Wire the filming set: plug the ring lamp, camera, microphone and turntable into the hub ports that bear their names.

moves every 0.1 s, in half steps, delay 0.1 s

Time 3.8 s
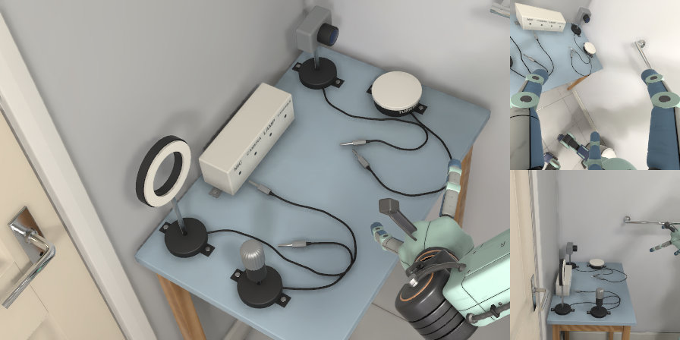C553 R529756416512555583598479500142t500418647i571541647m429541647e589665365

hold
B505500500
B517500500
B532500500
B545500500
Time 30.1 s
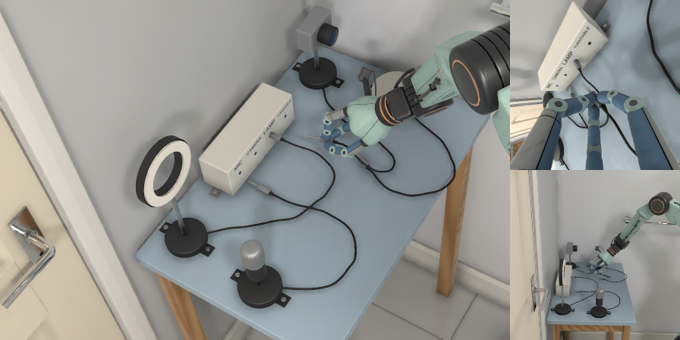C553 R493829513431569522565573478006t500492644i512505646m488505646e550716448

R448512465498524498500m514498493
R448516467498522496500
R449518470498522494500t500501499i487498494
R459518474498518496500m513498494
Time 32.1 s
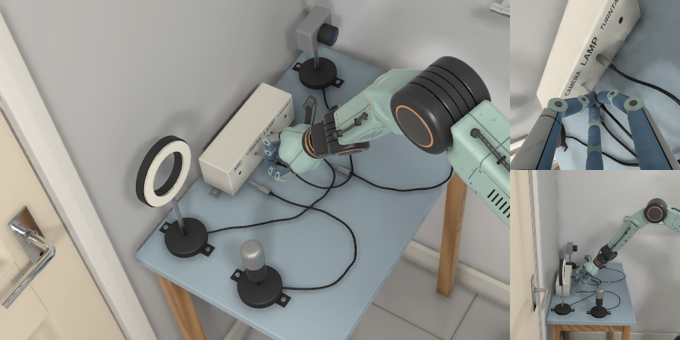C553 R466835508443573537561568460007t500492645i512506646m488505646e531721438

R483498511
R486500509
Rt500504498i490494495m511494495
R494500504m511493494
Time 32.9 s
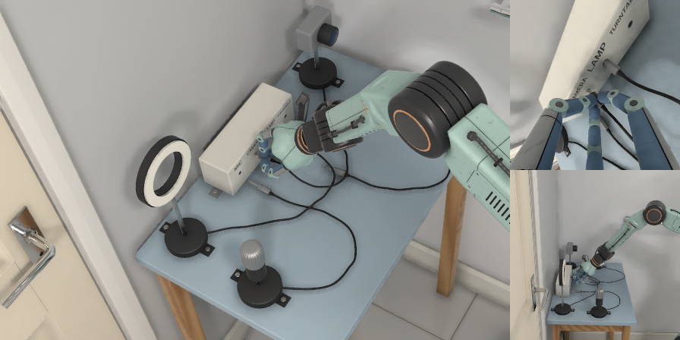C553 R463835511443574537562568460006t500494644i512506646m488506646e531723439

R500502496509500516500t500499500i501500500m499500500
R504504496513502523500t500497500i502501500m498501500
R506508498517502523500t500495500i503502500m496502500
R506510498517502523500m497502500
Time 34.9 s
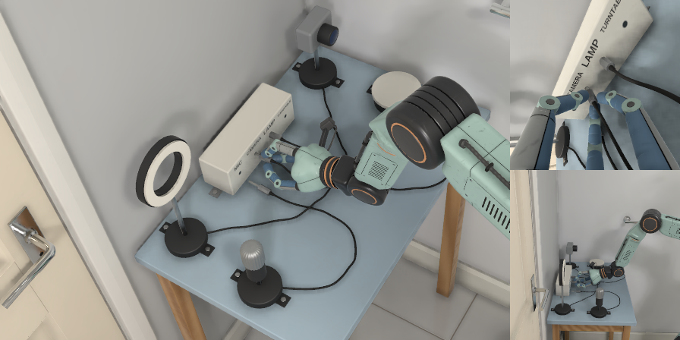C553 R464838509424539552532592478011t500482646i510506647m490505647e530735443

Rt500531480i465480465m535480465
R498502502i466480466
R494502506
R490502508
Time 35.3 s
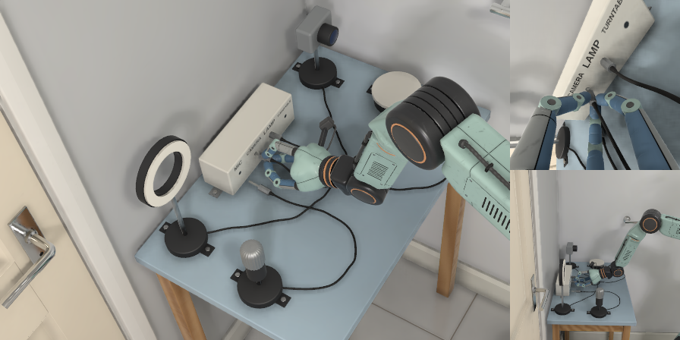C553 R464838510424539552532592478006t500485645i507505645m493505645e530735443

R486502509t500528482
R481502511
R479500513
R477500515
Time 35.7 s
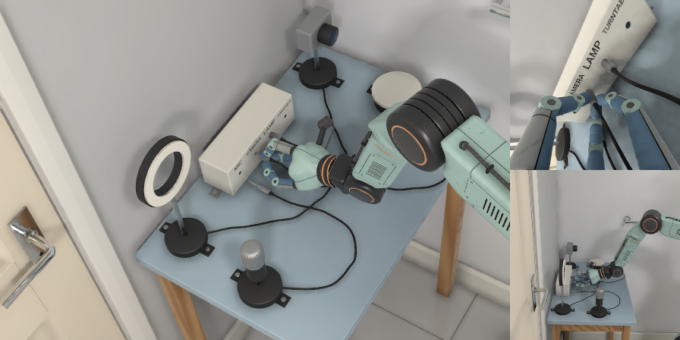C553 R463838511424539552532592478006t500486644i507506645m493506645e530736443

R477502515
R481502513
hold
hold
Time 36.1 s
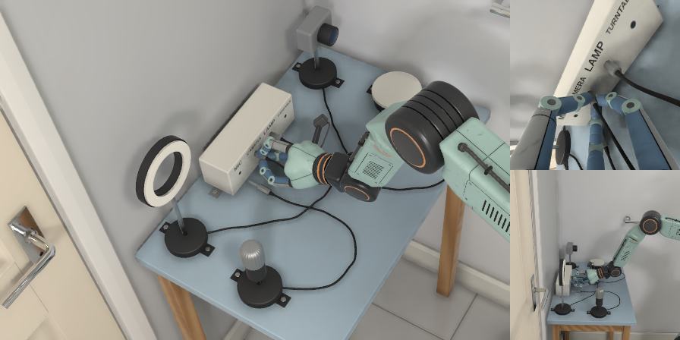C553 R461838511424539552532592478006t500486644i507506645m493506645e530737443

R496500502t500525485i469480470m531480470
R506500496t500519489i474483478m526483478
R506500496t500516492i478485483m522485483
Rt500514493i481488486m519488486
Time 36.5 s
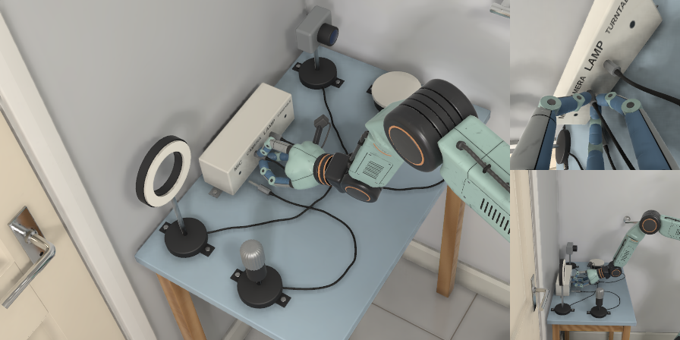C553 R462838511424539552532592478006t500485644i507506645m493505645e530736443

Rt500513494i483489488m517490488
Rt500512494i485491489m516491489
Rt500509496i489493492m512493492
R500500500t500503499i496497498m504497498
R498500500t500499500i501500500m499500500
R502500498t500497500i502501500m498501500
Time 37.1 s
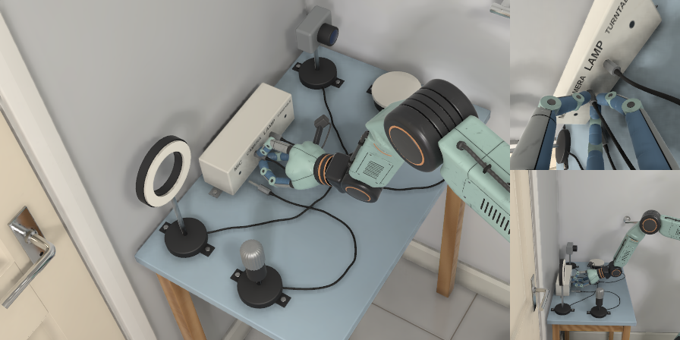C553 R462838511424539552532592478008t500484645i508506646m492506646e530736443

R506498494t500495500i504502500m496502500
R508494492
R510486492498500498500t500499500
R512476491492500494500t500502500i505503500m494503500
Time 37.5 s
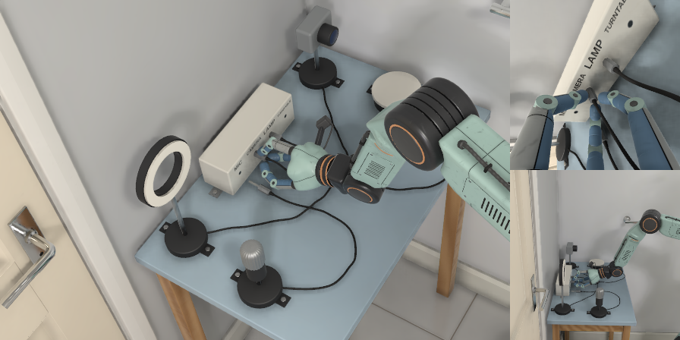C553 R463837510424539552532592478017t500479645i512508646m488508646e530735442

R515470485485498489500t500501501i505502500
R515462477479496485500
R514458467475498481500t500499501i503501501
R510464458475498475500m499500500
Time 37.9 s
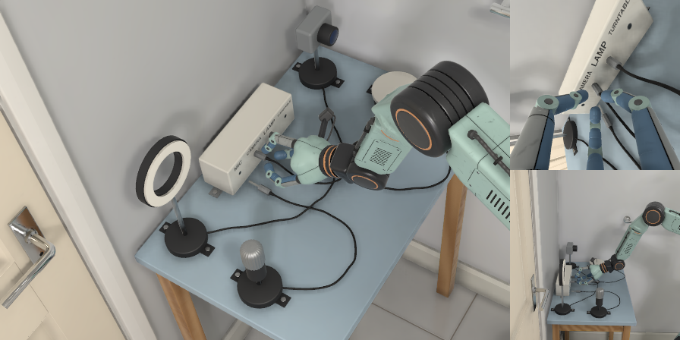C553 R466830506428552546540585467024t500480646i517510646m483510646e533719439

R506474452477498471500
R502496452482500467500m499500500
R498516456486502465500
R497524470491504470500
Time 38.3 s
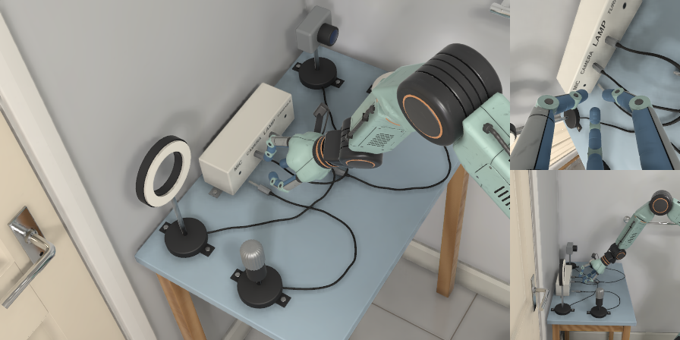C553 R468827496439570537555571456026t500479647i518511647m482510646e532710433

R499526484497504478500
R500516494
R500506496500500496500
hold
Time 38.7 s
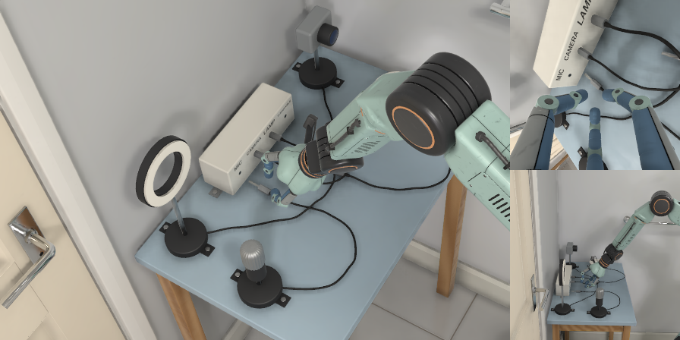C553 R468832492453581535565559452026t500479647i518511647m482510646e529710429

hold
R488510509502502502500
R477520517502504506500
R473530519504506506500
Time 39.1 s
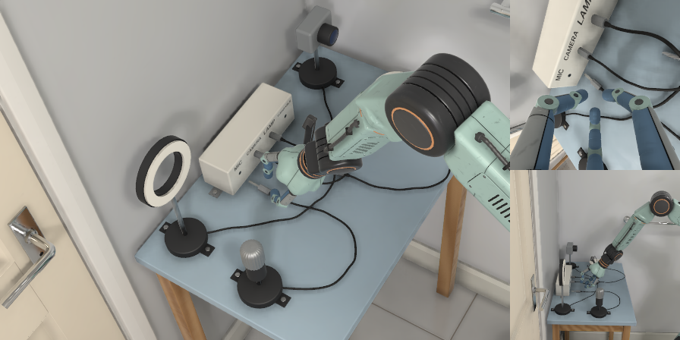C553 R467832492453581536565559452026t500479647i518511647m482510646e528711430

R475534519504506504500
R481534513
R490528510502500502500
R494522506502500502500
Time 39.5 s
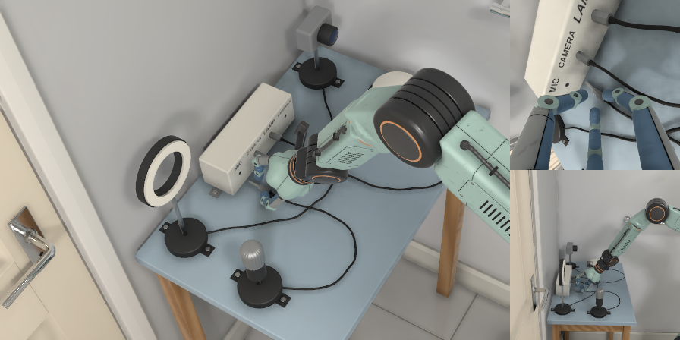C553 R462840496452579539561562451026t500479647i518511647m482510646e525719432

R496516504t500505500i495497500m504498501
R498512502
R500510500t500505500i495497500m504498500
R500508500t500505500i495498500m505498500
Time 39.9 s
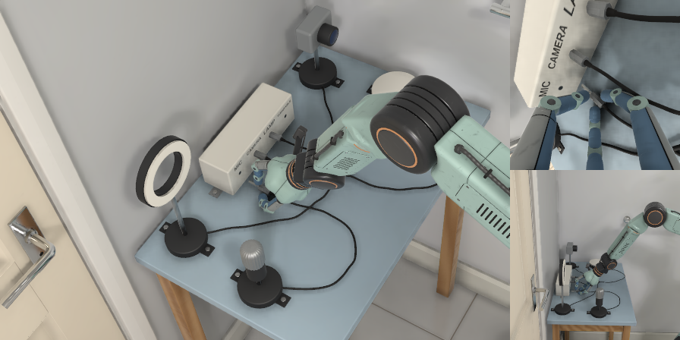C553 R461843497451578539561563451017t500484647i514507647m485508647e524724433

R500508500t500505500i495498500m505499500
Rt500505500i499501500m500502500
R498506500m500503500
Rt500504498i493499498m506499498
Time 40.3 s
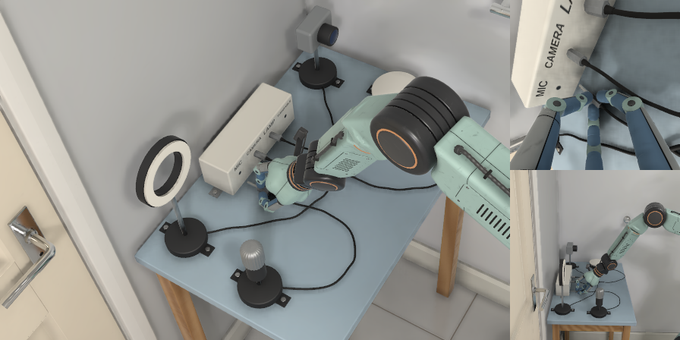C553 R461844497451578540560563452010t500489647i513505647m486505646e524724433

Rt500506497i490497496m510497497
R500506500
Rt500506497i490496495m510497496
R500504500t500507496i488496494m511496495
R500494500t500508496i487495494m512496494
R502480498
R510462490502496506500t500506497m513495494
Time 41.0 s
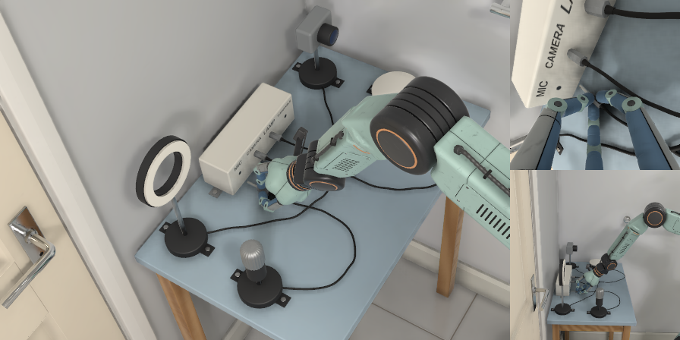C553 R461843497451578539561563451006t500492645i511504647m487504646e524722433

R519452481506490510500i487495493
R527466471508490510500
R532488467506492506500
R521498479
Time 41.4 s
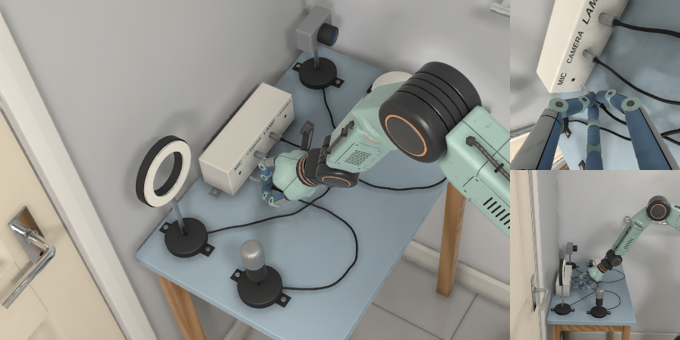C553 R466835492444573540559569458006t500493645i511504647m487504647e528714431

R508502494502498500500
hold
R500500500
R496498500498500500500
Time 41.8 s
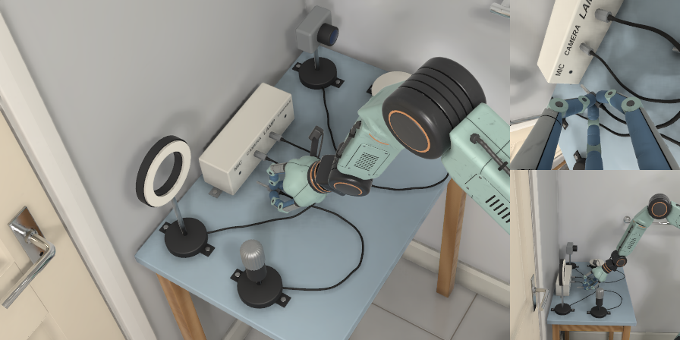C553 R467835491443572540559570460006t500493645i511504647m487504647e528713431

R486500509498502498500
R473500519498504498500
R469498523496504498500m513496493
R471498521496504496500
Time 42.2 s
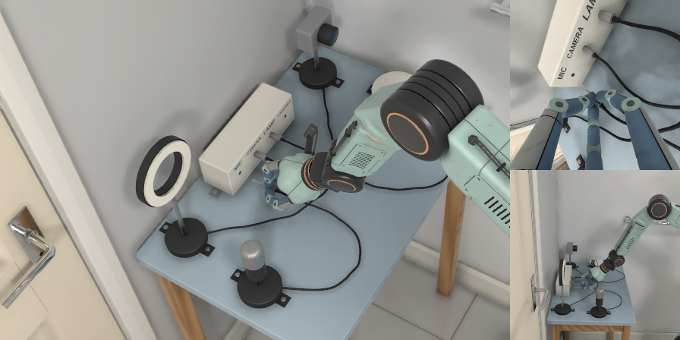C553 R463835493444573540559568457006t500493645i511504647m487504647e527716431

R477498515
R484500509
R488500507
R490500508
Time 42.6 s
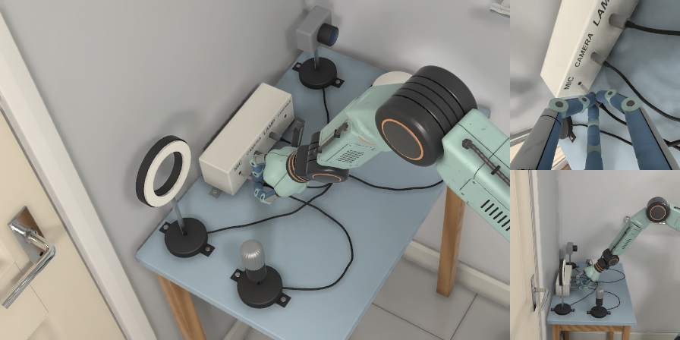C553 R459835496446575539560567456005t500493645i511504647m488504647e526717431

R486498509
R483498511
R483498511
R486498509
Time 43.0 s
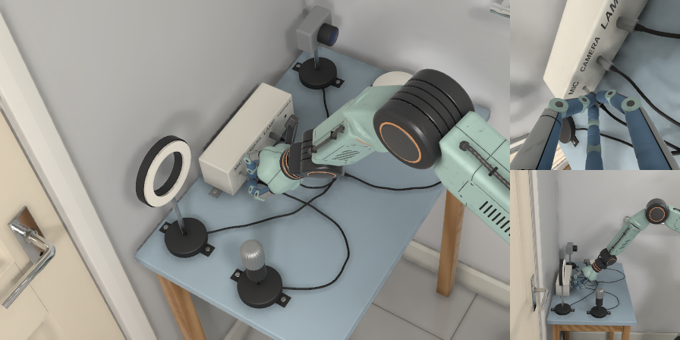C553 R457835498446575539560567456005t500493644i511504647m488505647e525719432

hold
R494500504
Rt500502499
Rm513494493
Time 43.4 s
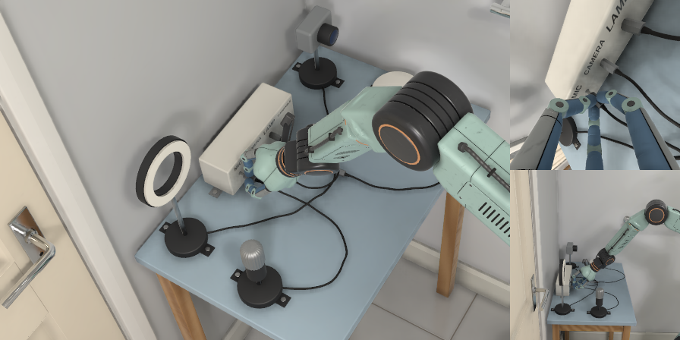C553 R455835499446575539560566456005t500494644i511505647m488505647e525720432

R496502502502500504500i490496495m510496495
R498504498505500512500t500501500i497498499m503498499
R502504496511498521500t500499500i501500500m499501500
R504506498515498525500t500497500i502501500m497502500
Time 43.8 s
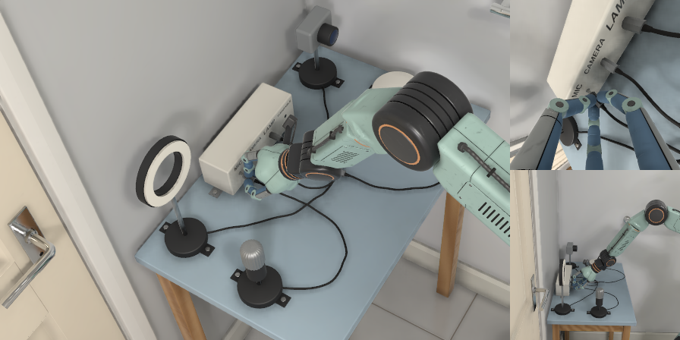C553 R455835499442570541556571458006t500494644i512505647m487505647e525721432

R506508498515498527500t500495500i504503500m496503500
R506510498513498527500t500492501i504504499m496504500
R506514496513500525500t500492502m499502500
R506514498515500525500i501502500
